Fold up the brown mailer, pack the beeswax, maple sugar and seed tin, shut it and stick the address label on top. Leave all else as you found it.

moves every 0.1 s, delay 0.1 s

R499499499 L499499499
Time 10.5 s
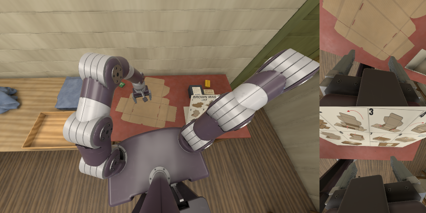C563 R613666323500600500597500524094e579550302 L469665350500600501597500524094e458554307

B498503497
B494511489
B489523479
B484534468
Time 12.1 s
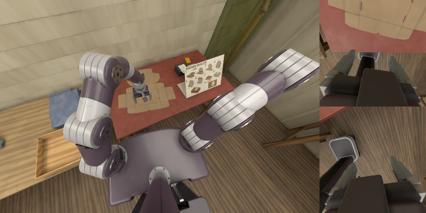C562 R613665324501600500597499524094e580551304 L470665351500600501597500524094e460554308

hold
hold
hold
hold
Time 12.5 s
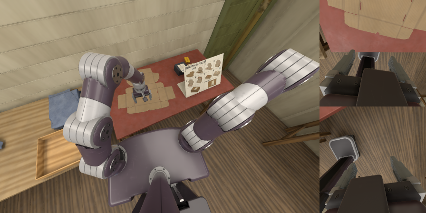C563 R612666323500600500597500524094e579551302 L469665350500600500597500524094e458554307

hold
hold
hold
hold
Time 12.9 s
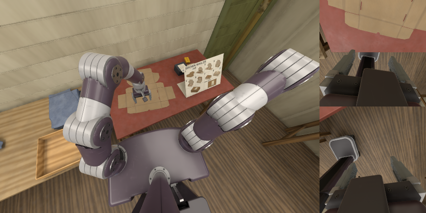C562 R613666324500600500597500524094e579550303 L469665351500600500597500524094e459554307

R481508511500500500460 L487509500500500500460
R462516522500500500460 L475518501500500500460
R452519528500501500460 L469523503500501500460
R452519528500501500460 L469522503500501500460
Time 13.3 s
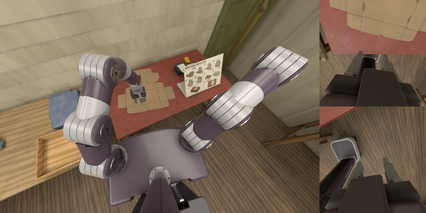C563 R600671332500600499597500523046e575553310 L461671351500600500597500523040e454558311

R453520528501500500460 L470522502500501500460
R454521527501500500483 L471522502
R454521527 L471522502
R453520527501501501500 L470522501
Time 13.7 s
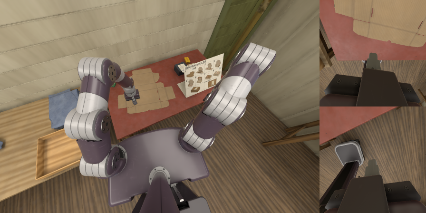C563 R584679342501600499597499523000e569556319 L451680353500600500597500523000e449563315

R453520528 L470522502
R453520528 L470522502501501500500
R453520528 L471522502
R453520528501501501500 L471522502
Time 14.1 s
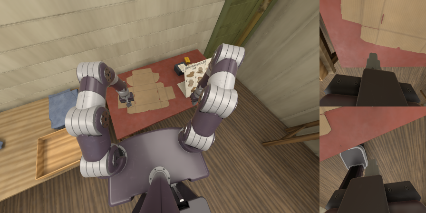C563 R563689356501600499598499522000e555566334 L437691354501600500598499522000e439573320

R454520528 L470522502
R454520528 L471523502500501501500
R453520527 L473524502
R454521528 L476527502
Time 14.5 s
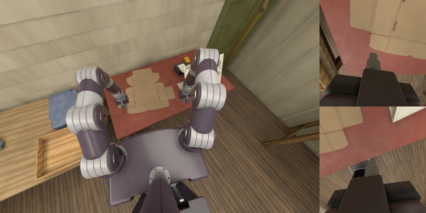C563 R546697367501600499598499521000e545573340 L426700355500600499598500521000e433580322

R457527526 L481530501
R462534523 L486533500
R474543515 L492534500
R486547508 L497533500
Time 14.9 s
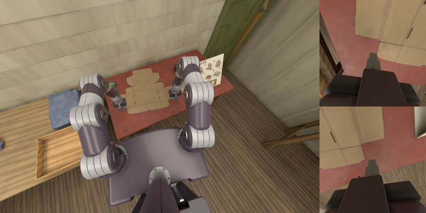C563 R530710377501600499598499521000e533587347 L419714356500600499598500521000e427592325

R495537502 L500525499
R499520500 L501516499
R500510499 L500510499
R500507499 L500507499
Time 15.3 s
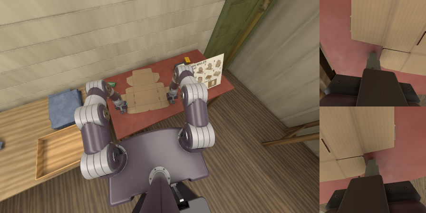C563 R527724379500600500598500521000e530602349 L418724356500600499598500521000e426603326

R500504500
hold
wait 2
R500501499 L500502500
R500502499 L500503500
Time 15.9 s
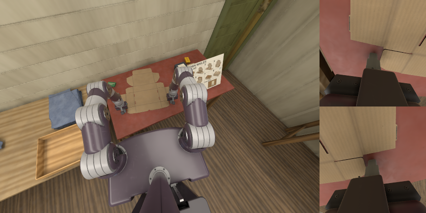C563 R527725379500600500598500521000e530604350 L418725356500600500598500521000e426605326

L500504500
hold
hold
R500500499 L500502500
R499499499 L501500500
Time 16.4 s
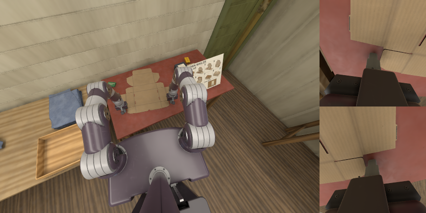C562 R527725380500600500598500521000e530605351 L418725357500600500598500521000e426605327

R495499498 L504500502
R491499497 L508500504
R491499496 L510500504
R493499497 L509500502
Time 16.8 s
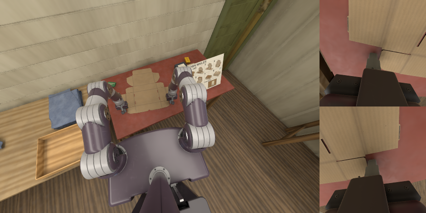C563 R526725379500600500598500521000e529604350 L420725357500600500598500521000e428605327

R496498499 L506499500
R497495499 L504496500
R496490498 L505491500
R495486498 L506486500
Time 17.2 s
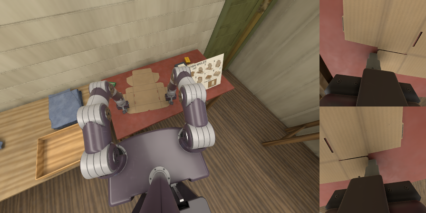C563 R524725378501600500598499521000e527603349 L421724357499600500598501521000e429605327

R493483498 L508483500
R493486498 L507485500
R501503499 L499502499
R509520501 L492520497
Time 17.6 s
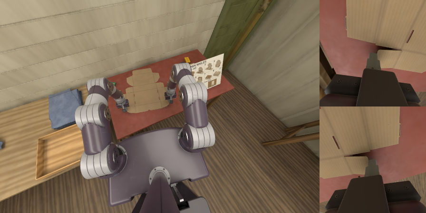C563 R523718378501600500598499521000e526598349 L423718358499600500598501521000e430599327

R504519501 L495519498
R496506499 L503506500
R492491497 L508491500
R492482496 L510482500
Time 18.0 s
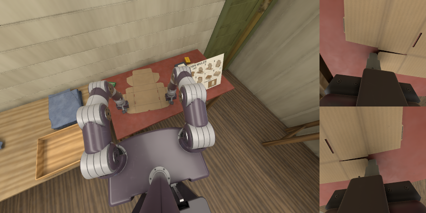C563 R524725378500600500598500521000e527603349 L421724357500600499598500521000e429604326

R488479495 L513479501
R484481494 L517481503
R479483493 L522483504
R474486492 L526486505
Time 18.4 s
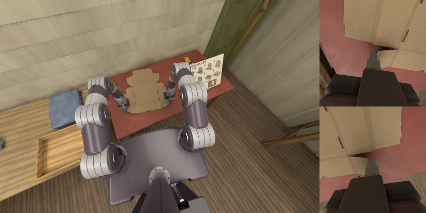C562 R519715378501600501598499520000e523593348 L426715359499600500598501520000e433595327

R468492491 L532491506
R465496492 L536497507
R466498492 L535498508501500499500
R468503490 L534503505
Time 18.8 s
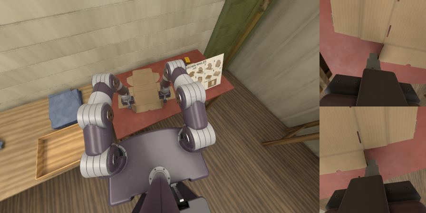C563 R508711375500600500598499521000e516591345 L437711361499600499598501521000e440593327

R471511491 L530511504
R475517493 L525517504
R481522495 L519523503
R487524497 L513524502
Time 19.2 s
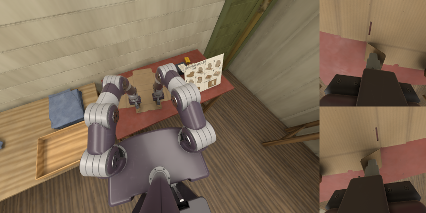C563 R495717372500600500598500521000e506598343 L451717364500600500598500521000e450601329

R493516498 L507515500
L502505499
hold
hold
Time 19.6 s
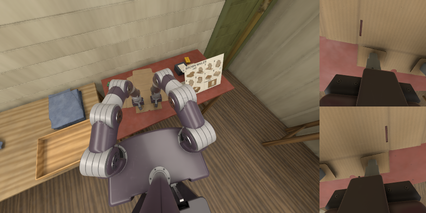C563 R492723372500600500598500521000e505603343 L453722364500600500598500521000e451605329

hold
hold
hold
R500498499
hold
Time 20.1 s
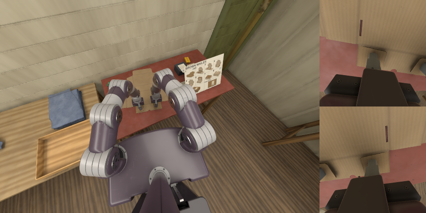C563 R492723372500600500598500521000e505602343 L453722364500600500598500521000e451604329

hold
hold
R505483499 L496483499
R509466500 L491466498
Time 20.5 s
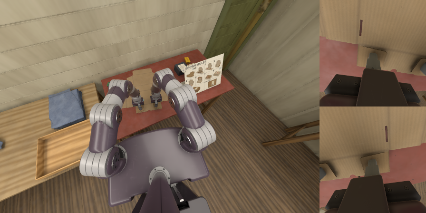C563 R492722372500600500598500521000e505602343 L453722364500600500598500521000e451604329

R512455502 L488454496
R515455502500501500540 L485455495500500500540
R521471503 L480470495
R524492505499500499500 L476492494
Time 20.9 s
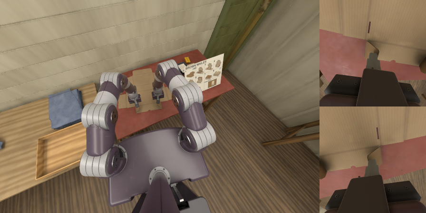C563 R497706372499600501598501521002e509587341 L449706363500600501598500521006e448589327

R517518504 L483519496
R506534502 L493535498
R501527499 L499527499
R500510499 L500509499
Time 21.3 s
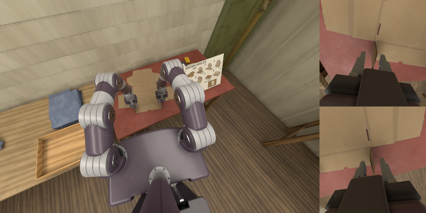C563 R504711374500600499598500521040e513591344 L442711362500600500598500521040e443593327

hold
hold
hold
hold
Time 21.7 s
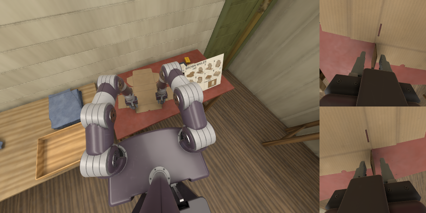C563 R504714374500600500598500521040e513594345 L442714362500600500598500521040e443595328

R500499499500500500460 L500499500500500500460
L500499499
hold
hold
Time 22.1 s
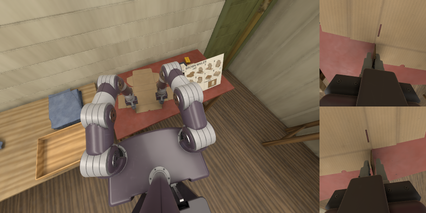C563 R504714374500600500598500521007e513593344 L442714362500600500598500521007e443595327

hold
hold
R500499497 L500499496
R501498492 L500498491
R501498484 L501498483
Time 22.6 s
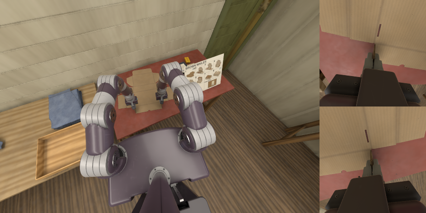C563 R504714373500600500598500521006e513593344 L442714361500600500598500521007e443594327

R501498476 L501498475
R502499471500499500500 L502499469499499500500
R502499470 L502499468
R502499470 L501499468
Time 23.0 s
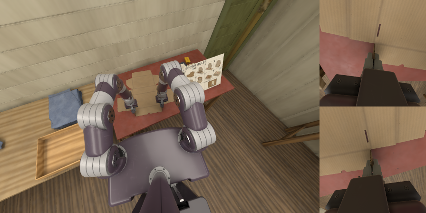C563 R504713363500600500598500521006e511590341 L442714351500600501598499522007e443590325

R502499470500499500500 L501499468
R502500470 L501499468500499500500
R502500471500499499500 L502499468
R502499470500499499500 L502499468499499500500
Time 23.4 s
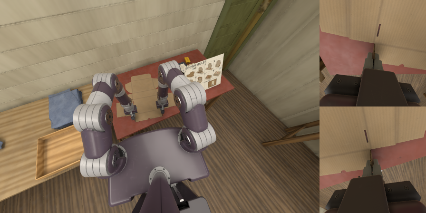C563 R504714352500600500598500522006e510588339 L443714339500600501597499522007e443588323

R501499470500499500500 L502499468
R501499477 L501499475
R501500488
R501498497500500500519 L500498496499500500520
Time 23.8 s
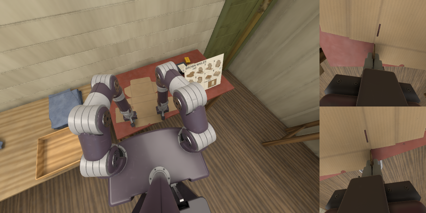C563 R505713341500600500597500523006e507586336 L443713327500600501597500523007e444587320

R501496500 L500496500
R500485500 L500485500
R500470499 L501469499
R500468498 L501468498
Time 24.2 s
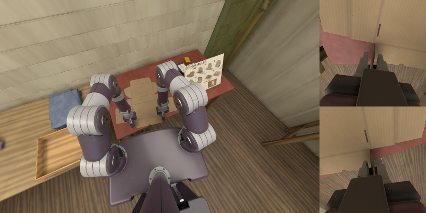C563 R505711340500600500597500523025e507584334 L443711326500600500597500523027e444584319

R501482498 L500483498
L500496499
hold
Re500499500 Le500499514
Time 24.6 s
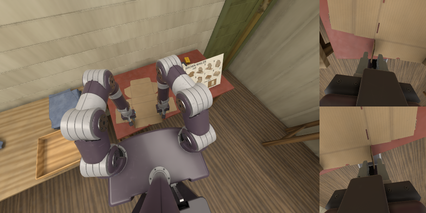C562 R505703341500600500597500523025e508576333 L443703327500600500597500523027e444576317

hold
hold
hold
hold
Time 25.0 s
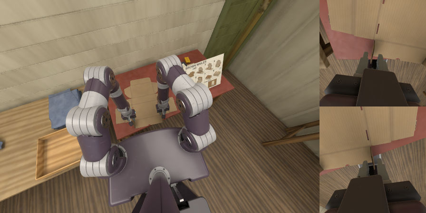C563 R505703340500600500597500523025e508576332 L443703326500600500597500523027e444576320

hold
L500499499
hold
hold
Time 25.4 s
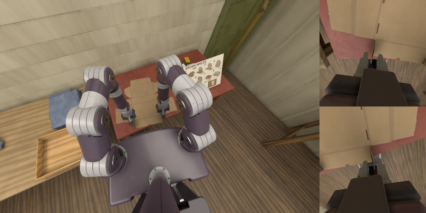C563 R505703340500600500597500523025e508576332 L443703326500600500597500523027e444576320

R504501522 L486500517
R507502545500500500474 L472502535500500500473
R509503556 L465503545
R509503557 L465503546
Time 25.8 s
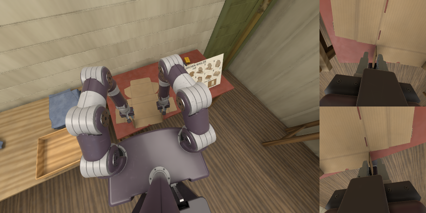C562 R506703350500600500597500523017e511578337 L438703334500600500597500523012e439577322

R509503556 L465502544
R510502555 L465502543
R510502554 L465502543
R510503555 L466504544
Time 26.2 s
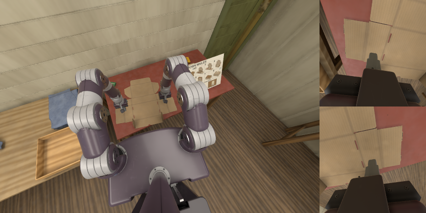C563 R511705373500600499597500523000e518585344 L423705352501600499597500523000e430584324

R509510553 L467510543
R508519548 L470519539
R506534534 L479534527
R503543518 L488544514
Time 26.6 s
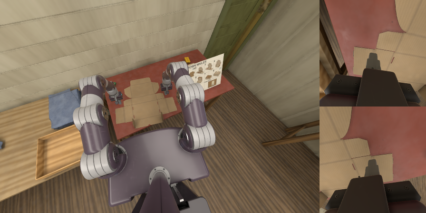C563 R515710395500600499597500523000e523599350 L410709370501600499597500523000e423599327

R502535506 L496535504
R501520501 L499520500
R500510499 L501510499
R499507499 L501508499
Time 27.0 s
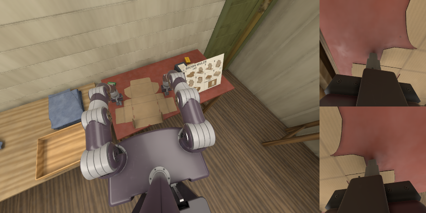C563 R516724400500600499597500523000e524617351 L406723374500600499597500523000e422617327

R500505499
L500503500
hold
hold
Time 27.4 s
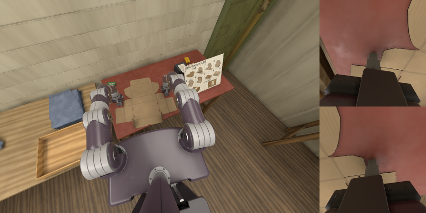C562 R515725401500600500597500523000e523619352 L406725375500600500597500523000e422619328

R500500500 L500501500
R499499499 L501499500
R496499497 L507499501500499500500
R493499495 L512499501
R493499494 L513499500
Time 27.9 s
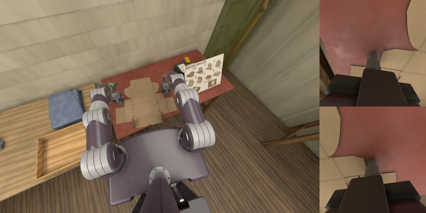C563 R515725400500600500597500523000e523619351 L407725375500600500597500524000e422619327

R494499496 L509499500
R496498498 L505497500
R497495498 L503495500
R496490498 L504490500
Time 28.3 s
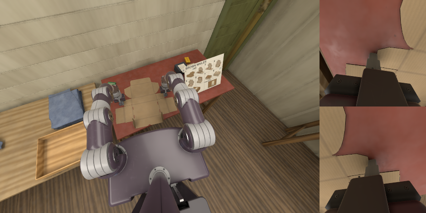C563 R513725399501600500597499523000e522618351 L411724375500600500597501524000e424618328

R494486498 L506486500
R493483497 L508483500
R494485497 L508486500
R502502499 L500503498
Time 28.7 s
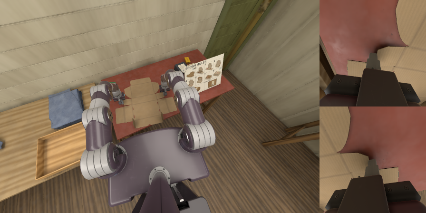C563 R512720399501600500597499523000e521612351 L411719375499600500597501524000e425612328

R509519501 L492519496
R505519500 L495519498
R496506499 L503507501
R492491497 L508492501501500500500
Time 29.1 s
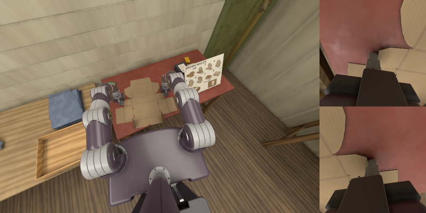C563 R513724399501600500597499523000e522617351 L410724375500600499597500524000e424617327

R492481496 L510482500
R488479495500500501500 L514478501
R484480494 L517479502
R479483493 L522483504
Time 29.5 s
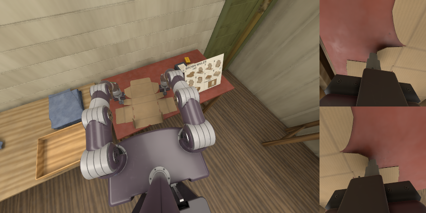C563 R511719399501600501597499523000e520611351 L413718376499600500597501524000e426611329

R474486492 L527486505
R468492490 L533492506
R465497491 L536497508
R466497491 L535498509
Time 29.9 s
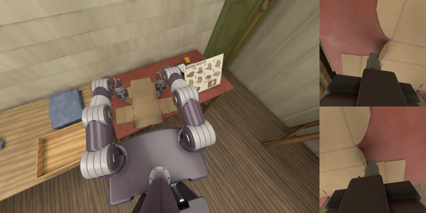C562 R501712397501600500597499523000e514605350 L423711378499600500597501524000e432605331

R469502490 L532502506
R472510490 L529511504
R475517492 L525517505
R481523494 L519523504
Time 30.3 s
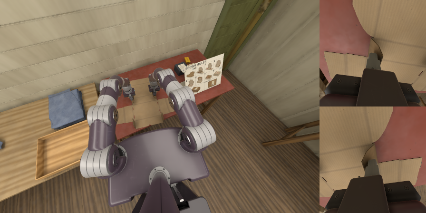C563 R487714393500600500597500523000e506608346 L436713381500600500597500524000e440607331

R487524496 L513524503
R494516497 L507516500
hold
hold
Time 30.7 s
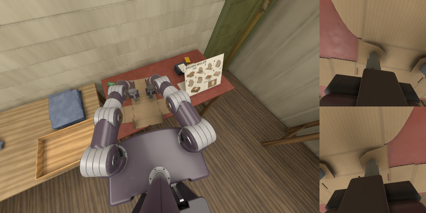C563 R481723391500600500597500523000e503618344 L442722383500600500597500524000e444618330

hold
hold
R502489500500488500500 L497483495
R504479501500475500500 L494469490500502500500
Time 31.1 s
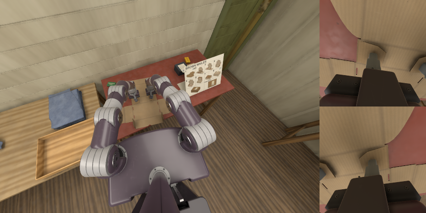C563 R481723391500600500597500523000e503618345 L442722383500600500597500524000e444618331

R504482501500460500500 L499473479500510500500
R503491501500450500500 L507488468500520500500
R502496501500444500500 L513496465500532500500
R502497502500443500540 L518499467499542500540
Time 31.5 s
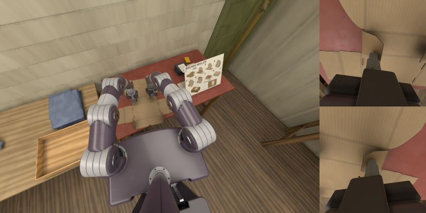C563 R482717392500600500564500576000e504612345 L443713373500600501600500504000e445599330

R504498502500443500540 L523501471499547500540
R505499501500446501540 L528503476499548500540
R505499500500460501540 L531507482499547500540
R505499500501477500540 L532511488500547500540
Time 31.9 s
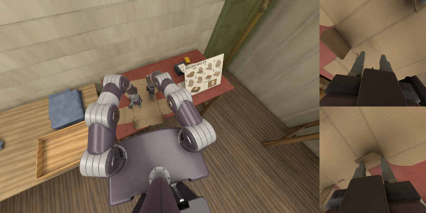C563 R484716393500600499498501600042e505612346 L452714363500600500585500447043e450596328

R505499500501490500522 L531516493500547499522
R505498500 L528519498500544499500
R504499500 L517517499500528500500
R506499500 L506513499
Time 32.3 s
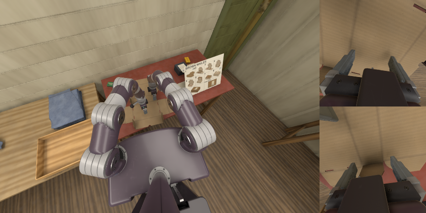C563 R485716394500600500476500597094e506611346 L464721360500600500533500405094e459601328

R514499502 L500509500
R521499504 L499508500
R516499503 L499510499
L499513499
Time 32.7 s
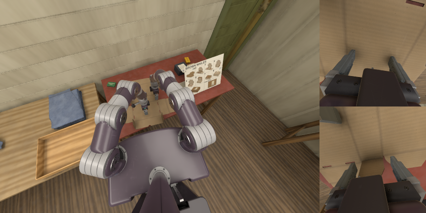C562 R491716395500600500476500597094e509611348 L466724361500600501524501403093e460605328

hold
hold
hold
hold
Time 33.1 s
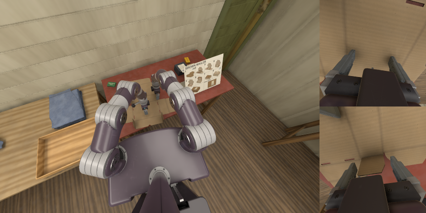C562 R492716396500600500477500597094e510611349 L466724362500600501524501403093e460606330

hold
hold
R500500502
R499500503
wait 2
